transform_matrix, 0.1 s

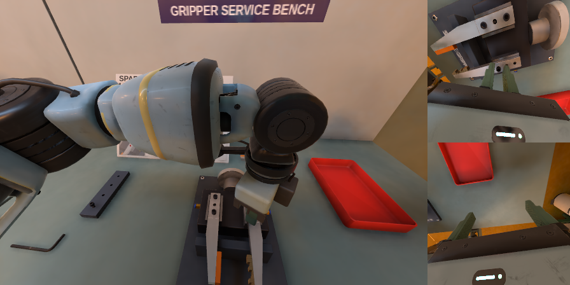R 342 -458 187, 0 0 -100, 0 -100 0, 110. L 389 -80 92, 0 0 -100, 82 -57 1, 19. Base. Head 0 35. Camera 225 0 374, 82 0 -57, 0 -100 0
right matrix: 1.000 -0.001 0.001 0.342 -0.001 -1.000 0.000 -0.458 0.001 0.000 -1.000 0.187; gripper: 0.110
left matrix: 0.572 0.820 0.004 0.389 0.820 -0.572 -0.005 -0.080 -0.002 0.006 -1.000 0.092; gripper: 0.019
base: 0.000 0.000 0.000
head: 0.002 0.612

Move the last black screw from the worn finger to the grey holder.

right matrix: 1.000 -0.001 0.000 0.342 -0.001 -1.000 0.000 -0.458 0.000 0.000 -1.000 0.187
left matrix: 0.905 0.425 0.001 0.389 0.425 -0.905 -0.006 -0.080 -0.002 0.006 -1.000 0.092
